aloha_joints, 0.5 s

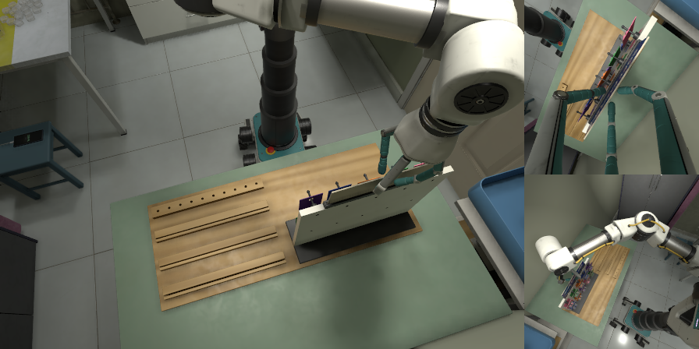R joints 104 0 -99 67 108 -89 57, 624 107 335, -4 -1 -100, 99 16 -4, 27, tips 0 -20 200, 17 10 200, -18 10 200. Torso joints 456. Base. Camera 851 -149 889, -44 3 -90, 13 99 -4
[1.821, 0.004, -1.720, 1.176, 1.883, -1.559, 0.990, 0.16, 0.000, -0.020, 0.200, 0.017, 0.010, 0.200, -0.018, 0.010, 0.200, 0.456, 0.000, 0.000, 0.000]

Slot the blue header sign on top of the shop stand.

[1.845, 0.001, -1.733, 1.170, 1.910, -1.559, 0.984, 0.25, 0.000, -0.031, 0.200, 0.026, 0.016, 0.200, -0.027, 0.015, 0.200, 0.456, 0.000, 0.000, 0.000]
